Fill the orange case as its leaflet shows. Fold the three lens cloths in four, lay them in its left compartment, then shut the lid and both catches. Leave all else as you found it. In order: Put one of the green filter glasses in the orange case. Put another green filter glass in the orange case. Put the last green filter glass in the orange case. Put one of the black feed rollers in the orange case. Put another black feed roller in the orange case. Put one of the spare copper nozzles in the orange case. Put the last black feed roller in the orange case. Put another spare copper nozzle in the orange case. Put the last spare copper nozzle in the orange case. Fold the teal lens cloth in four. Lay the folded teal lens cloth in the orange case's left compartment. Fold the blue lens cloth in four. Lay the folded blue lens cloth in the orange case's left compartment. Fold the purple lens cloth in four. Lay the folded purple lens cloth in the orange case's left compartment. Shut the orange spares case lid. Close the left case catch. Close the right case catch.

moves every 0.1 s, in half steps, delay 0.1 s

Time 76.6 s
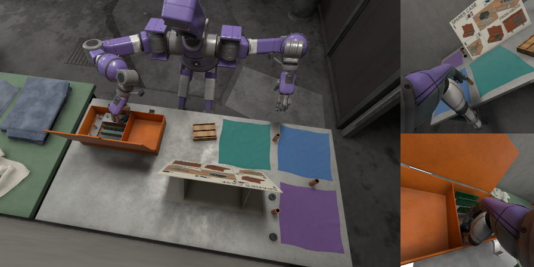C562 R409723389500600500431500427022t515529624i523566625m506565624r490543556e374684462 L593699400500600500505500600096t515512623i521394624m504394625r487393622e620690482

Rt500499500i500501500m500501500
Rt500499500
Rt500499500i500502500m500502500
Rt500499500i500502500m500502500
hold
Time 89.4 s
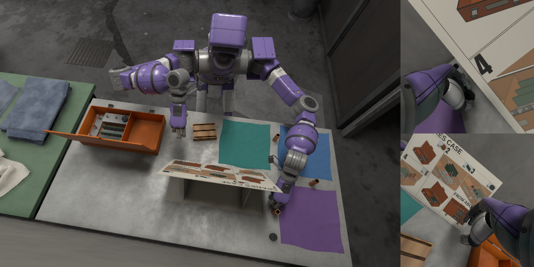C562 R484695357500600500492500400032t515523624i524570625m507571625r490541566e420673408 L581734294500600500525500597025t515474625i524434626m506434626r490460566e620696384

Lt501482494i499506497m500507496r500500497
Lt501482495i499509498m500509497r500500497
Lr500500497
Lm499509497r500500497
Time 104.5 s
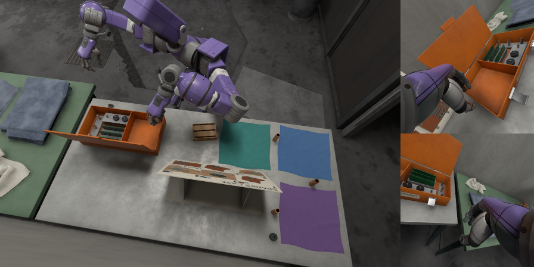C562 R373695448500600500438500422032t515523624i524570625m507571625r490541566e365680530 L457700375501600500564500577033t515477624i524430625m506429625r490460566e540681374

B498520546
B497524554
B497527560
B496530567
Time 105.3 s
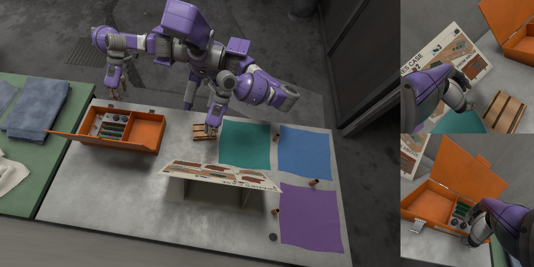C562 R416695403500600500467500405032t515523624i524570625m507571625r490541566e381680478 L520700363500600500534500594033t515477624i524430625m506429625r490460566e598681389

B494537584
B494536582
B494536581
B495534577
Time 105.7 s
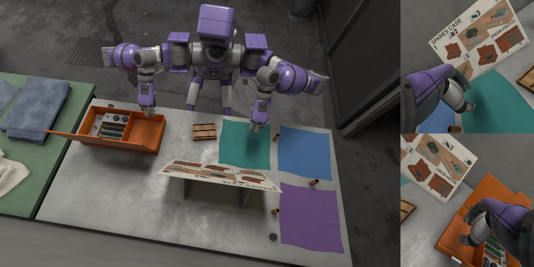C562 R450695383500600500488500401032t515523624i524570625m507571625r490541566e403680445 L560700366500600500513500599033t515477624i524430625m506429625r490460566e635681412

B496532573
B496530571
B496527563
B497525558
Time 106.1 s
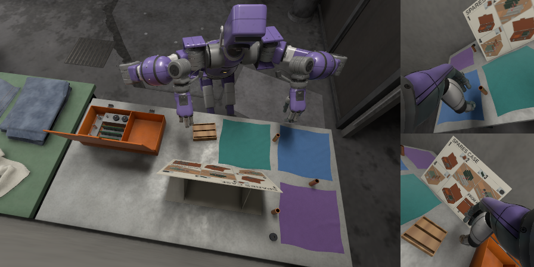C562 R494695369500600500513500401032t515523624i524570625m507571625r490541566e428680421 L605700380500600500488500599033t515477624i524430625m506429625r490460566e662681440

B498522550
B498519542
B498515533
B499510522
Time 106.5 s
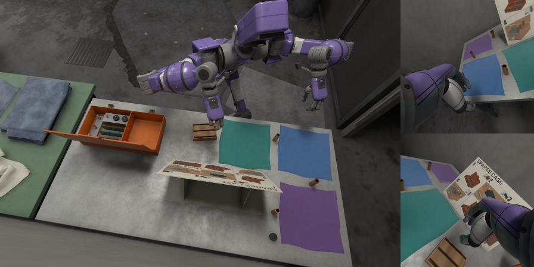C562 R522695367500600500528500404032t515523624i524570625m507571625r490541566e449680408 L630700395500600500473500596033t515477624i524430625m506429625r490460566e677681462

B500505513
hold
hold
hold
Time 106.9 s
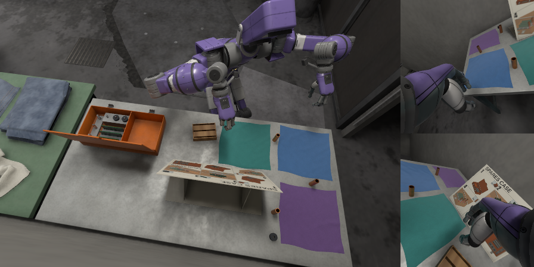C562 R530695367500600500533500406032t515523624i524570625m507571625r490541566e455680404 L636700400500600500469500595033t515477624i524430625m506429625r490460566e681681469

hold
hold
hold
hold
R511502500t500501500m500499499
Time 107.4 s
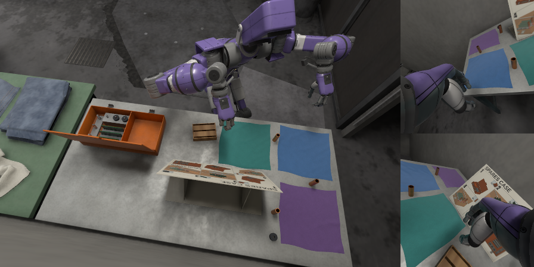C562 R529695367500600500533500405032t515523624i524570625m507571625r490541566e455680405 L636700399500600500469500595033t515477624i524430625m506429625r490460566e681681469

R524506500t500505499i500498500m500497499r500500499
R537508499t500501500i500500501m500499500r500499500
R550510498500498500500t500499501m500501501r500500501
R562514500t500497501i500501500r500500501
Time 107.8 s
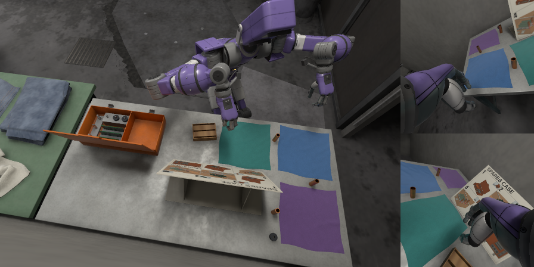C562 R534696367500600500533500405028t515526623i524569625m507569625r490540565e458679401 L636700400500600500469500595033t515477624i524430625m506429625r490460566e681681469

R569516499500498500500
R575516499
R572516499499498499500e557482461
R574518500
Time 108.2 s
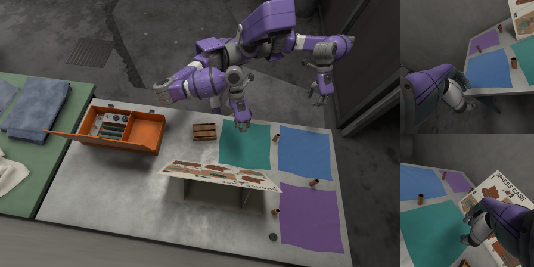C562 R548699367499600500534500406032t515523624i524570625m507570626r490540566e469676392 L636700400500600500469500595033t515477624i524430625m506429625r490460566e681681469

R572516499499498499500
R572516499500498500500
R574516497
R572518499500498500500
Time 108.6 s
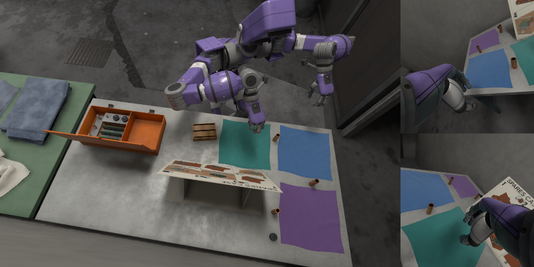C562 R564702366500600500535500406032t515523624i524570625m507570626r490540566e482674384 L636700400500600500469500595033t515477624i524430625m506429625r490460566e681681469

R572516499
R572514499499498499500
R574518500
R572522499500498497500e561500487
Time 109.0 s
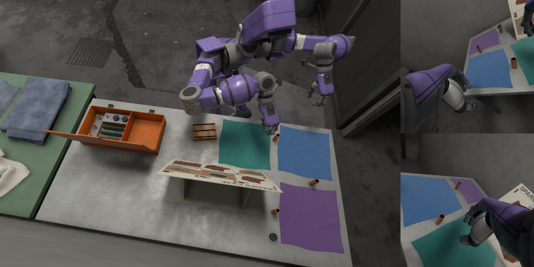C562 R579706366499600500536500407032t515523624i524570625m507571626r490540566e497673379 L636700400500600500469500595033t515477624i524430625m506429625r490460566e681681469

R565526497
R551532494500498500500
R537538493
R524534494
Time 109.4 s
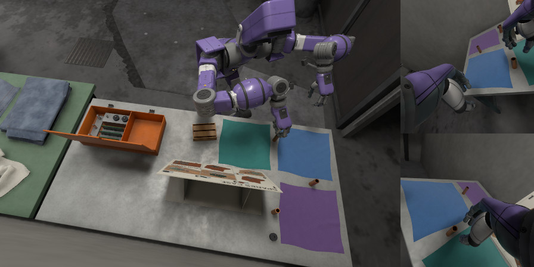C562 R593711365500600500537501407032t515523624i524570625m507571626r490540566e509674376 L636700400500600500469500595033t515477624i524430625m506429625r490460566e681681469

R516524496499500499500
R507512499
R503506500
hold
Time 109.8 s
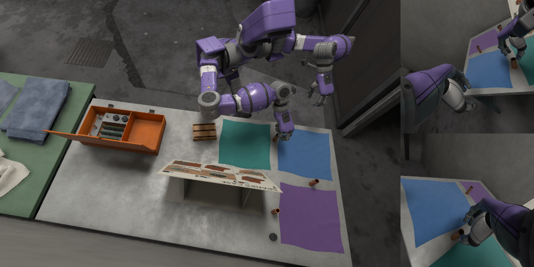C562 R597716364500600500538500407032t515523624i524570625m507571626r490540566e513677375 L636700400500600500469500595033t515477624i524430625m506429625r490460566e681681469

hold
hold
R500502500
R499506501
R499510501
